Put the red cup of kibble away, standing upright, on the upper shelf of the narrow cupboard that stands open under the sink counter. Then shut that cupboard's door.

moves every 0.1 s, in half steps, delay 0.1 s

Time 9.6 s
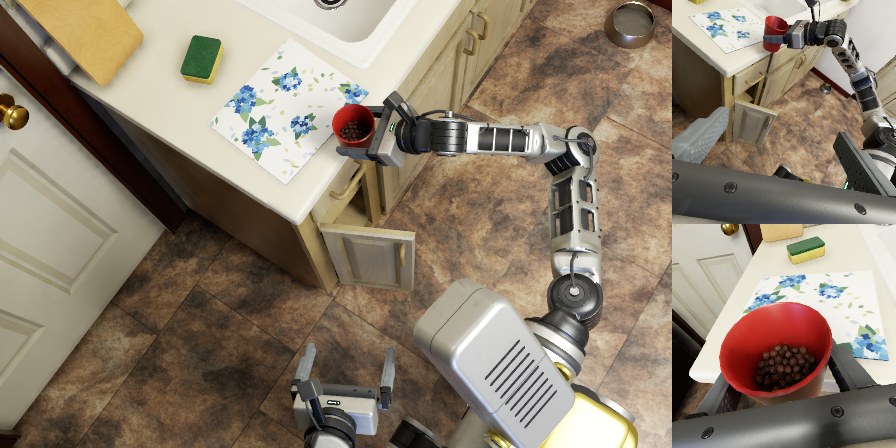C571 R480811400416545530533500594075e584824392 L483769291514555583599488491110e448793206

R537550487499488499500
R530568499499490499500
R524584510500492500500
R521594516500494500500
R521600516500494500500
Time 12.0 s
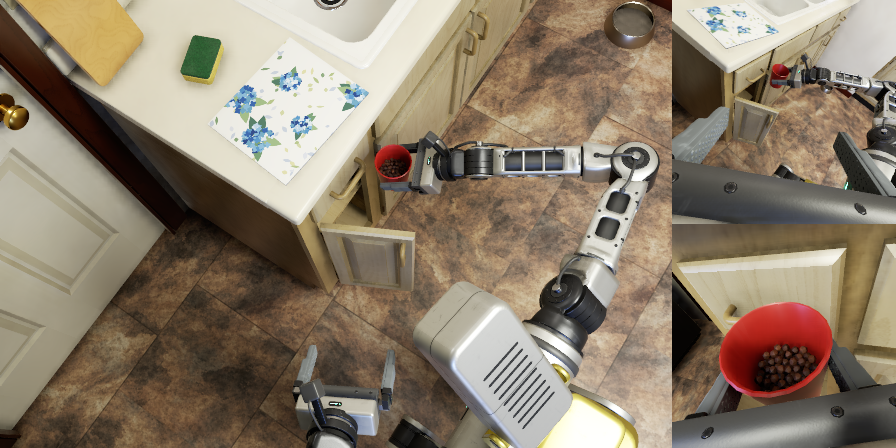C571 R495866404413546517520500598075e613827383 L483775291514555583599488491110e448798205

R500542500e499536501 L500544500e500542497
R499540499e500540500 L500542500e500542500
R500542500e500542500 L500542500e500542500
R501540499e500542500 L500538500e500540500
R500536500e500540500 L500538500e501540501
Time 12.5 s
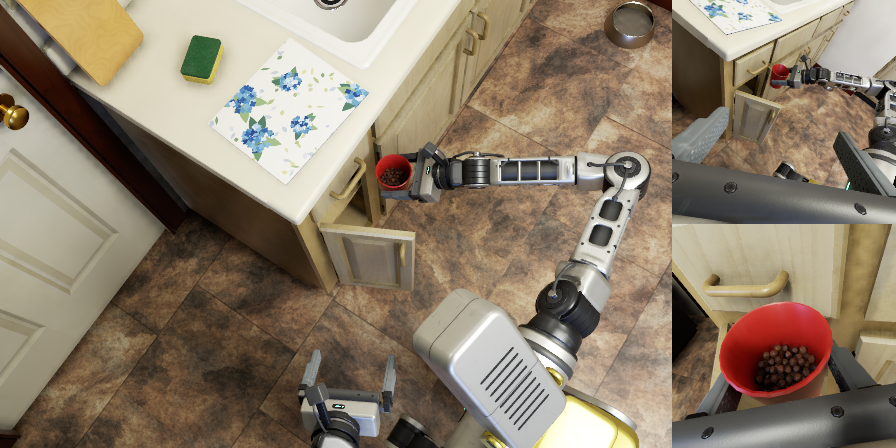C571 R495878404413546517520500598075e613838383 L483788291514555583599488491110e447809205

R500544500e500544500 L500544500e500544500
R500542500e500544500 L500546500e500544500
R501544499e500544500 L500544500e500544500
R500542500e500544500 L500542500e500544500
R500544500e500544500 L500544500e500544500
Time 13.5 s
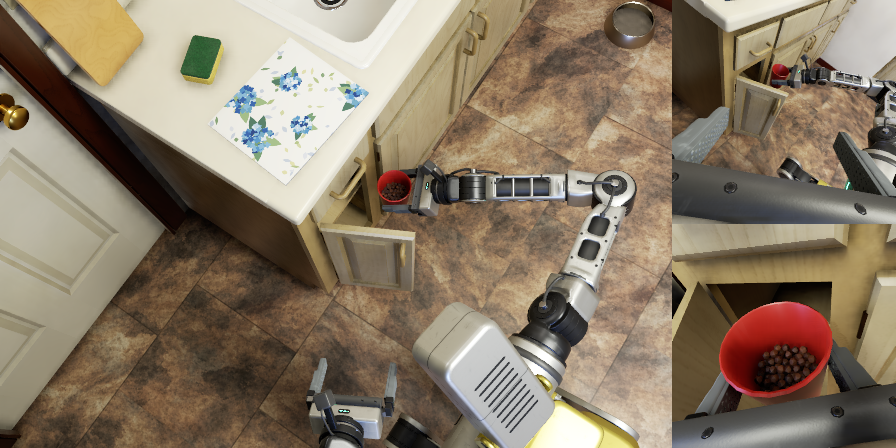C571 R495900404413546517520500598075e613861383 L483810291514555583599488491110e447833205

hold
hold
hold
hold
R499504499
R493518498
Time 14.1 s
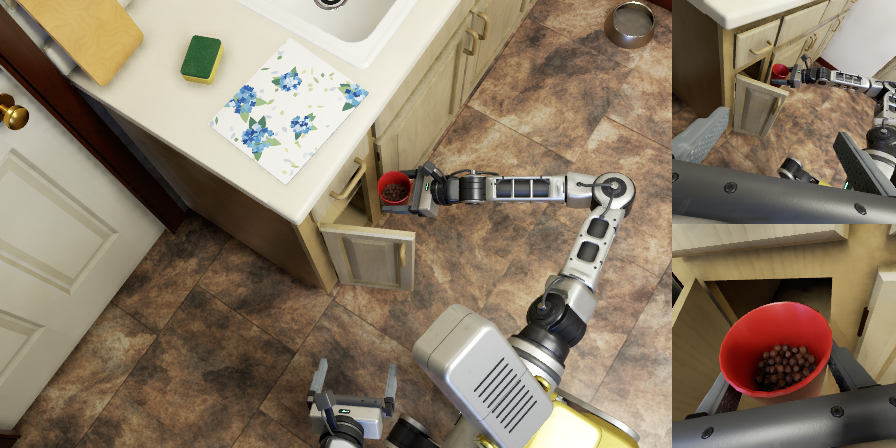C571 R495901404413546517520500598075e613864383 L483811291514555583599488491110e448835206

R484536498
R473558498
R468574498
R462586498500502500500
R459590498
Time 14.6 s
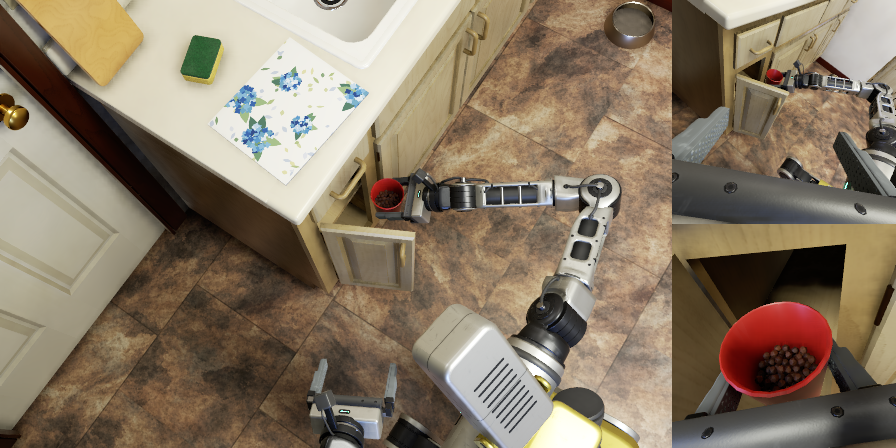C571 R489913404413546517520500598074e607872385 L483811291514555583599488491110e448835206

R450584500500502500500
R441574504
R430558511501504499500
R422538517501506499500
R419520520500506500500
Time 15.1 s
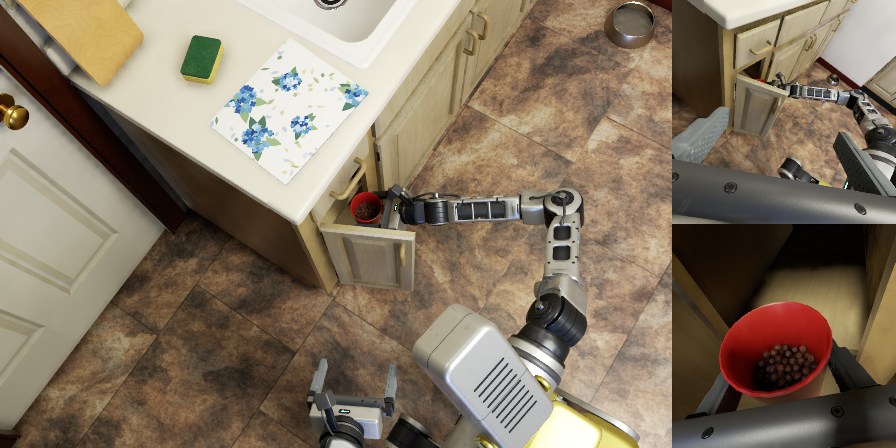C571 R474934405413546519522500598074e591890385 L483811291514555583599488491110e448835206

R419508522500506500500e414510500
R419500525500506500500
R419496525500506500500
R423496524500506500500
R429498521500506500500e417478491
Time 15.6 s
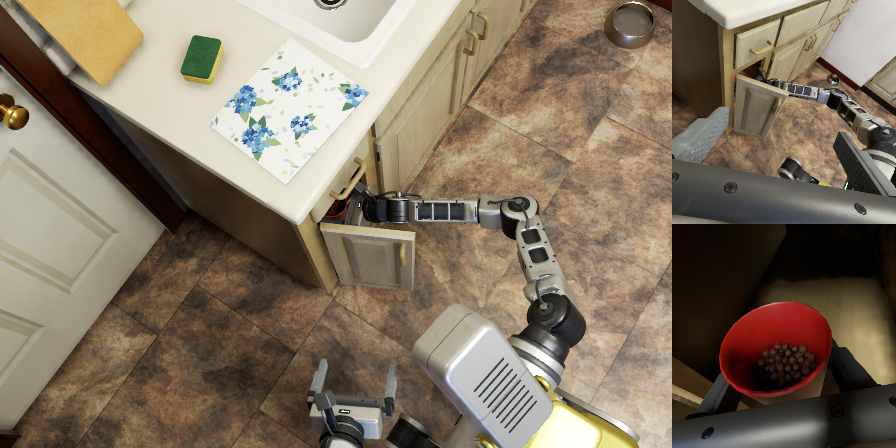C571 R452938410414546524527500596074e568894383 L483811291514555583599488491110e448835206

R447502517e432476493
R466504513e452482493
R483512508500502500500e470494492
R493514504500502500525e485502493
R500512503e496504496
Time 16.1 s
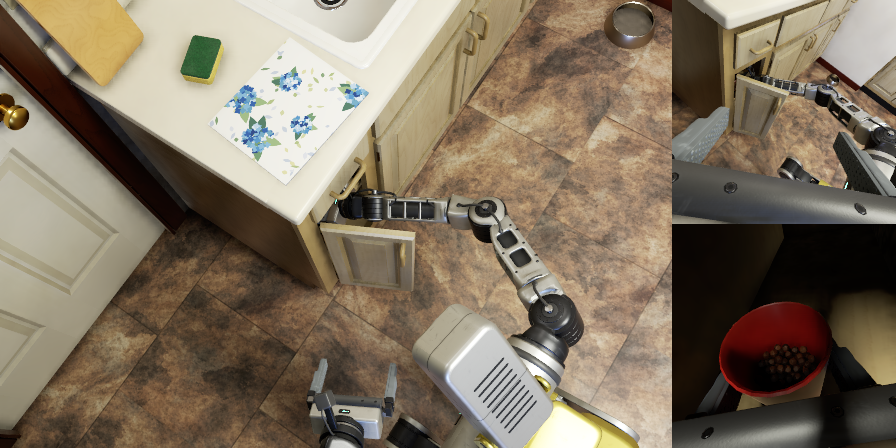C571 R440940414415546526529500596075e552890381 L483811291514555583599488491110e448835206

Re501500499
hold
R504498499
R519498493
R538496488
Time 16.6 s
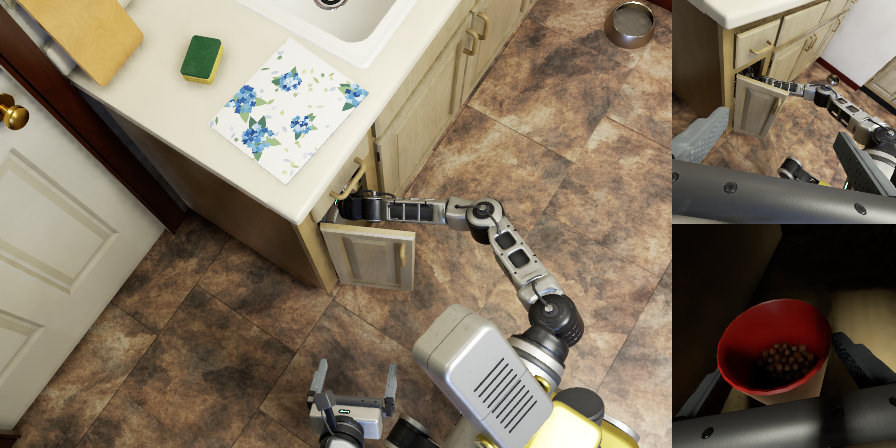C571 R440941414415546526530500595100e551890381 L483811291514555583599488491110e448835206

R557492484
R568488482
R575478480500498500500
R578468480499494499500
R580456482499492496500
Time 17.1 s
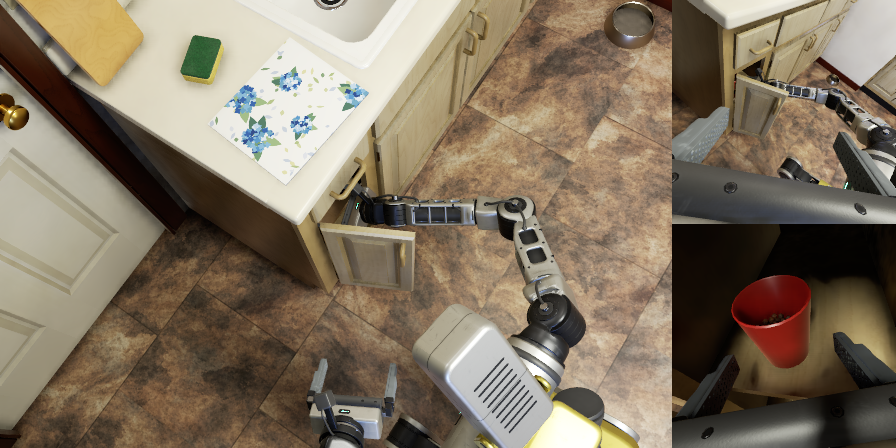C571 R455938410415546526530500596100e571894384 L483811291514555583599488491110e448835206

R581448483499492496500
R580442485499492496500
R578442486499492496500
R578442486499492496500
R574444487499490496500
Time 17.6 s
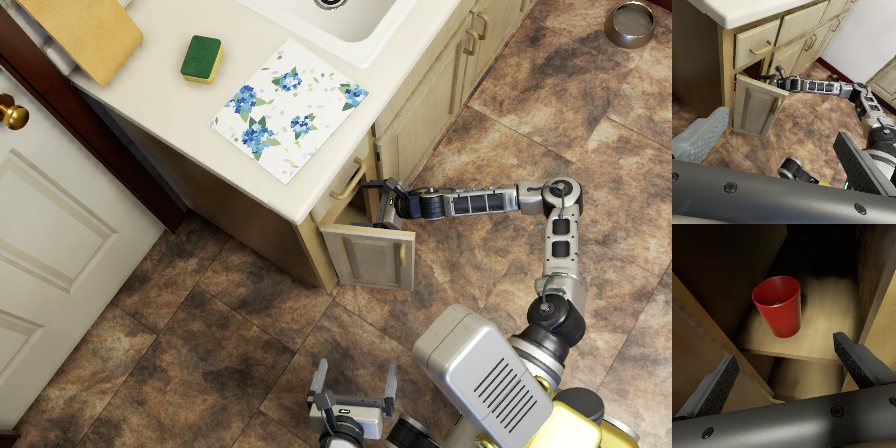C571 R477924406416550520523499597100e593879388 L483811291514555583599488491110e448835206

R561454488497492497500
R544466491497494497500
R523484495
hold
hold
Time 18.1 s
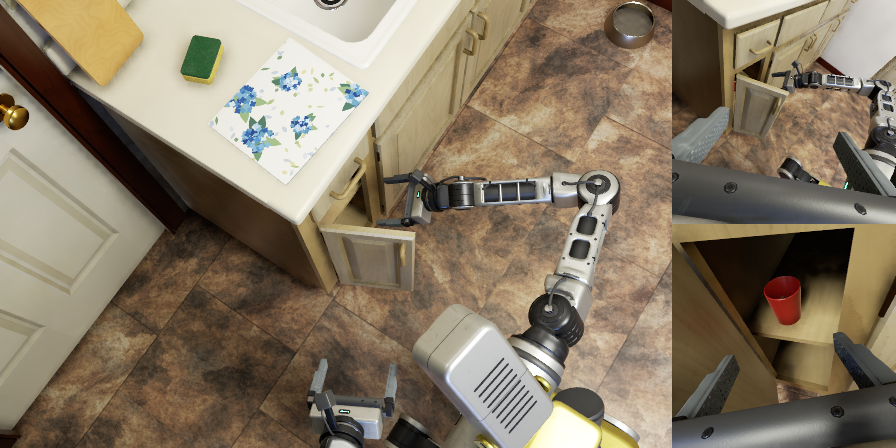C571 R491913403416552515517500598100e607867386 L483811291514555583599488491110e448835206

hold
hold
R501498501
R504488499500502500460
R510472496499502499460
R517450492497502494460
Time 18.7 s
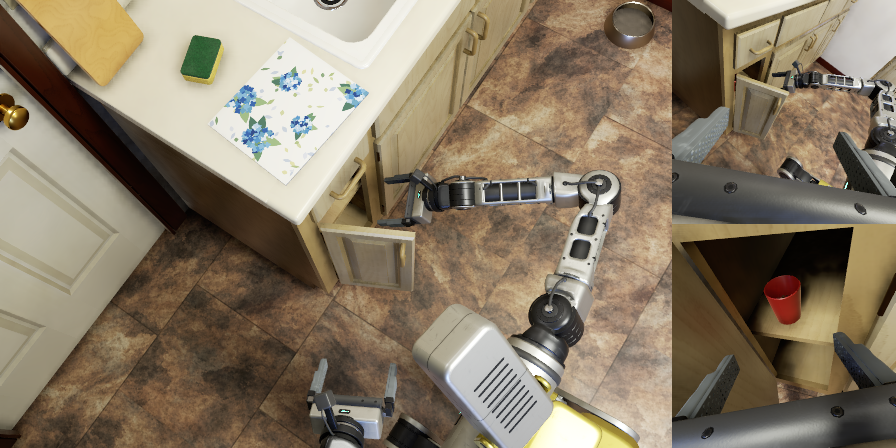C571 R492912403416552515518500598098e608866386 L483811291514555583599488491110e448835206

R523428486496504493460
R526418481496506493460
R523420472496504490472
R515430458496502490500
R507446444497502491500
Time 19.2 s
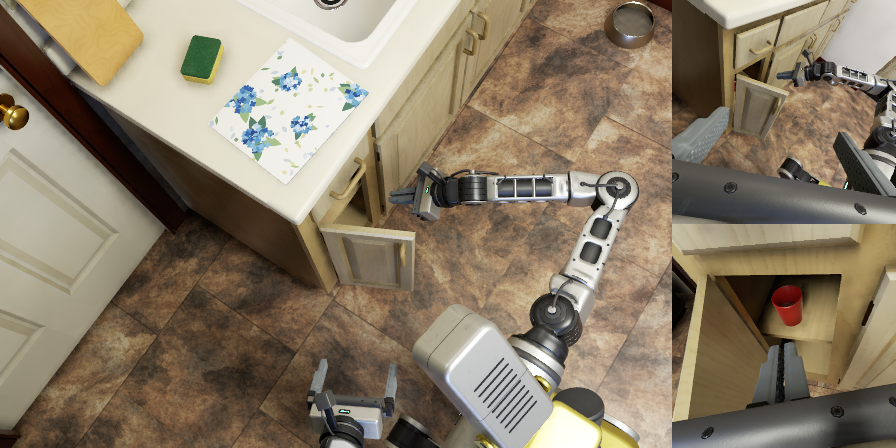C571 R498894398420558516522502598000e613861383 L483811291514555583599488491110e448835206

R497464428497500491500
R486480413497498491500
R481492411497498491500
R480500416499498493500
R483512430499498493500
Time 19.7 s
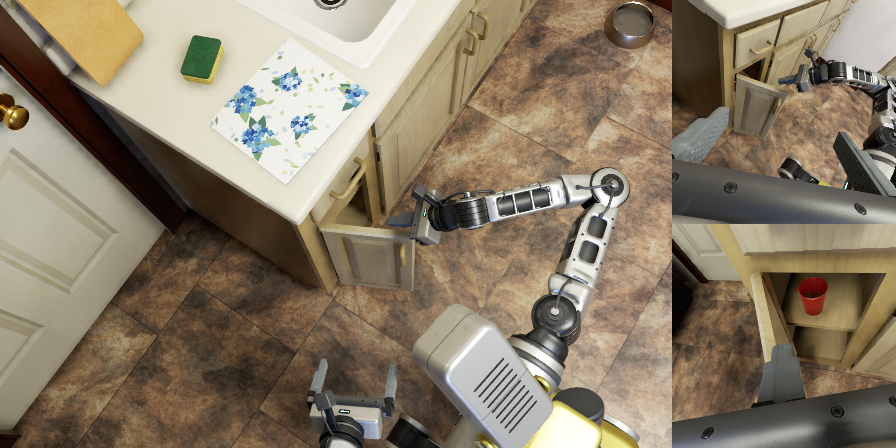C571 R496885378425565515522503598000e607862386 L483811291514555583599488491110e448835206

R487528449499498493500
R489540469499500493500
R492548483499500493500
R497544500499500493500
R502528520
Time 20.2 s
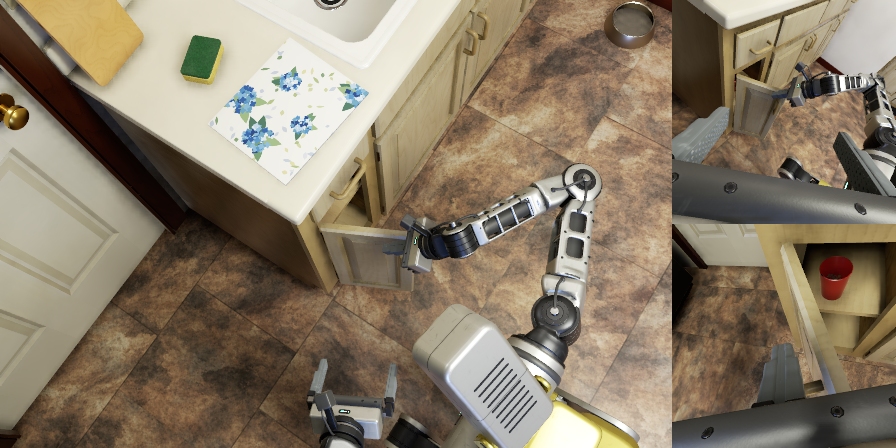C571 R493893366430570514521502598000e595866390 L483811291514555583599488491110e448835206

R505514543
R507506562500502500500
R504500579500504500500
R498500588500504500500
R488500589500506500500
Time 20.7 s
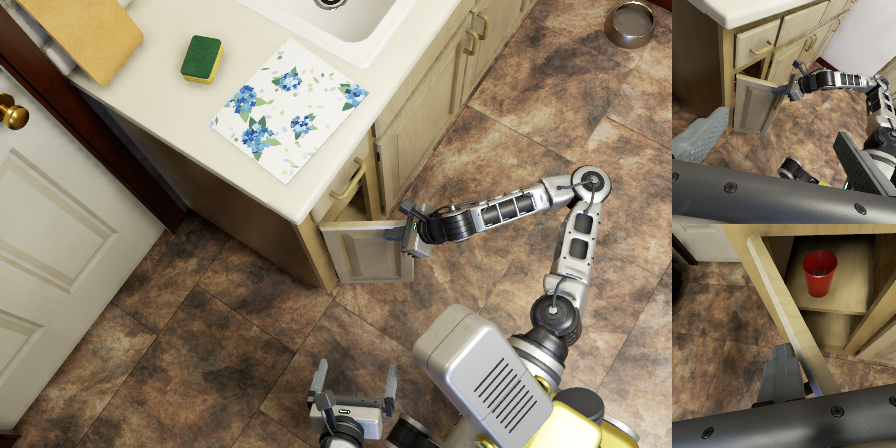C571 R494897378431571514523502597000e601865388 L483811291514555583599488491110e448835206

R476498587500506500500
R466498583500506500500
R459498576500506503500
R456500561
R462500545500504500500
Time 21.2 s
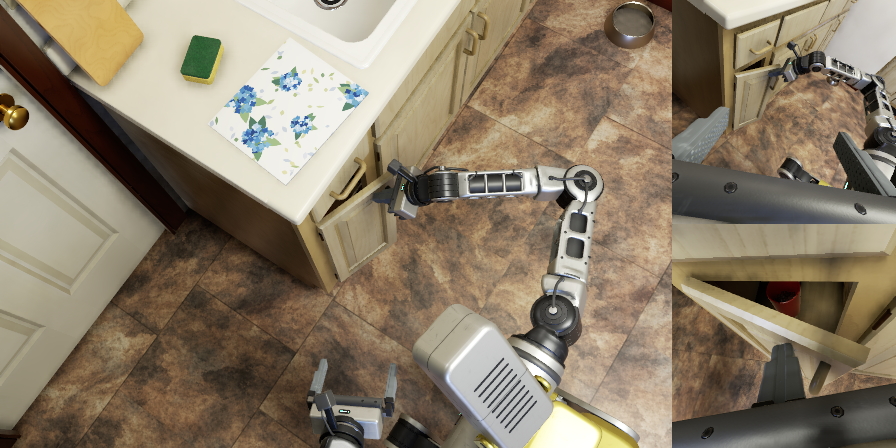C571 R487897401432571517527503596000e596867390 L483811291514555583599488491110e448835206

R470498529
R476498521
R490500510
R513500493
R537500475501502501500
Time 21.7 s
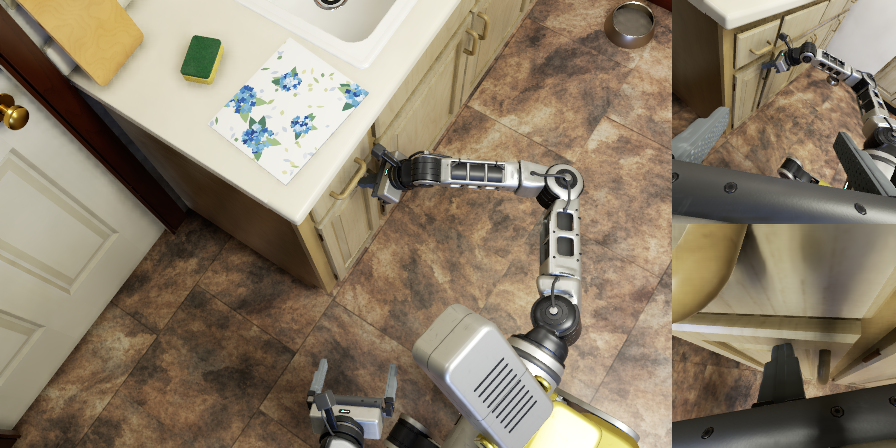C571 R479897409432571518529503596000e588869391 L483811291514555583599488491110e448835206

R553500463
R562500457500500500540
R563500456500500500540
R555498461500500500540
R542500471499498499540
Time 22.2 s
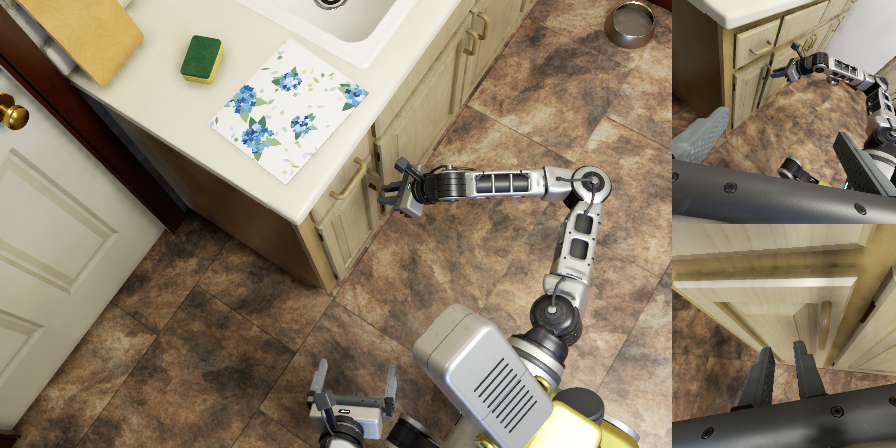C571 R493897400432570520530502595037e603865388 L483811291514555583599488491110e448835206

R524502482499498499540
R510500493500500500534
hold
R500500500
hold
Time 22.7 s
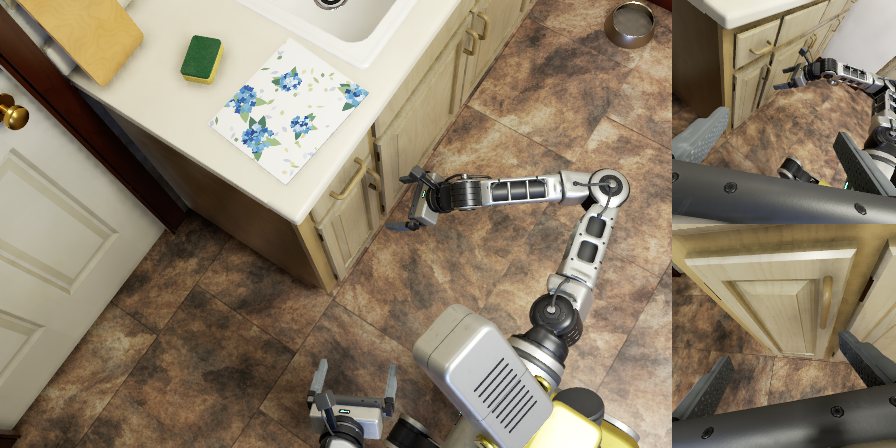C571 R499897396432571519530502596110e609863385 L483811291514555583599488491110e448835206

hold
hold
hold
hold
hold
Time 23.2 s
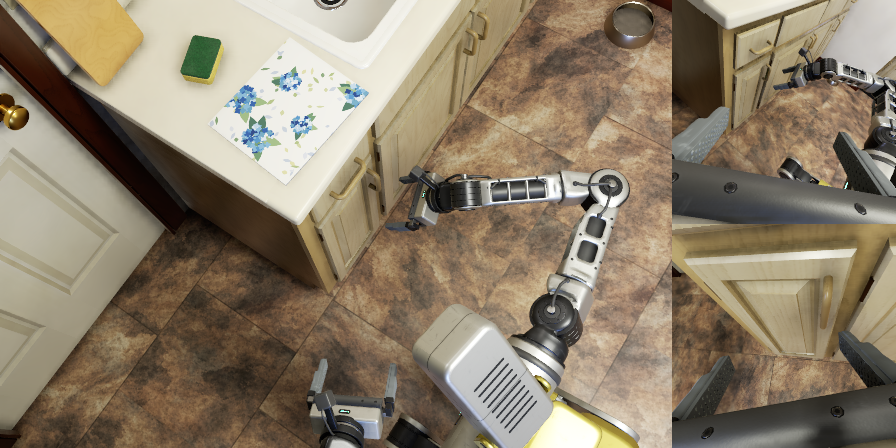C571 R499897396432571519529502596110e609863385 L483811291514555583599488491110e448835206

hold
hold
hold
hold
hold
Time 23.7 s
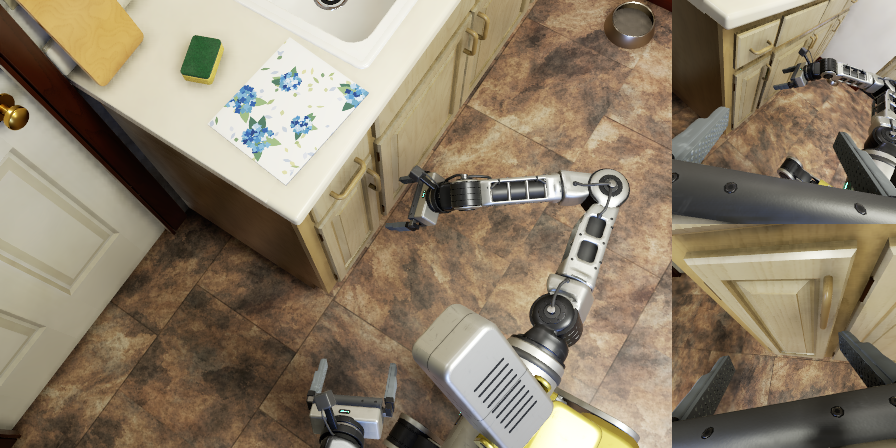C571 R499897396432571519529502596110e609863385 L483811291514555583599488491110e448835206

done
